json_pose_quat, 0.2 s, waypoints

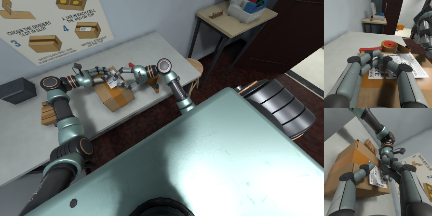R 516 -45 168, 35 92 -16, 51 -4 86, 15, tips 0 -17 146, 12 15 147, -12 15 146. L 631 -20 141, 8 -97 -24, -100 -9 0, 0, tips 0 7 144, 12 -2 146, -12 -2 145. Base. Camera 104 -34 589, 37 -24 -90, -54 -84 0
{"right": {"position": [0.516, -0.045, 0.168], "rotation": [0.049, -0.320, -0.691, -0.646], "gripper": 0.015, "thumb": [0.000, -0.017, 0.146], "index": [0.012, 0.015, 0.147], "middle": [-0.012, 0.015, 0.146]}, "left": {"position": [0.631, -0.020, 0.141], "rotation": [0.417, 0.581, -0.531, 0.454], "gripper": 0.000, "thumb": [0.000, 0.007, 0.144], "index": [0.012, -0.002, 0.146], "middle": [-0.012, -0.002, 0.145]}, "base": [0.000, 0.000, 0.000]}

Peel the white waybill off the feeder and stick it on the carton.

{"right": {"position": [0.513, -0.048, 0.168], "rotation": [0.050, -0.320, -0.691, -0.646], "thumb": [0.000, -0.016, 0.146]}, "left": {"position": [0.628, -0.018, 0.157], "rotation": [0.416, 0.581, -0.532, 0.454], "thumb": [0.000, 0.006, 0.144], "index": [0.012, -0.002, 0.145], "middle": [-0.012, -0.004, 0.146]}}
